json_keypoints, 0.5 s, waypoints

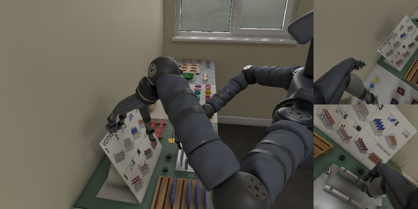R 542 -106 63, 0 0 -100, 93 37 0, 0, tips 15 36 125, 16 56 126, 7 43 74, -10 40 66, -21 39 59. L 450 399 426, 0 0 -100, -100 0 0, 96, tips 15 12 123, 21 -106 124, 4 -106 125, -13 -107 122, -28 -104 102. Base. Camera 42 937 813, 48 -78 -41, -85 -52 -1
{"right": {"points": [541.7, -105.8, 183.0, 532.3, -109.4, 63.0, 550.9, -102.1, 63.0], "thumb": [14.9, 35.8, 124.7], "index": [16.1, 56.1, 126.3], "middle": [6.6, 43.4, 73.6], "ring": [-9.8, 40.2, 65.9], "little": [-21.4, 38.8, 59.3]}, "left": {"points": [449.9, 399.5, 546.3, 391.8, 399.4, 426.4, 507.8, 399.4, 426.3], "thumb": [15.1, 12.0, 123.1], "index": [21.1, -105.7, 124.2], "middle": [4.0, -106.2, 125.3], "ring": [-12.5, -106.9, 121.5], "little": [-28.1, -104.4, 102.2]}, "base": [0.0, 0.0, 0.000]}

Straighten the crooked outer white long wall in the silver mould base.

{"right": {"points": [539.1, -106.6, 183.9, 529.7, -110.3, 63.9, 548.3, -103.0, 63.9], "thumb": [15.8, 44.8, 122.3], "index": [17.3, 45.8, 123.2], "middle": [6.6, 43.4, 70.6], "ring": [-9.8, 40.2, 62.9], "little": [-20.4, 39.8, 57.3]}, "left": {"points": [449.7, 399.5, 546.3, 391.6, 399.5, 426.3, 507.6, 399.5, 426.2]}}
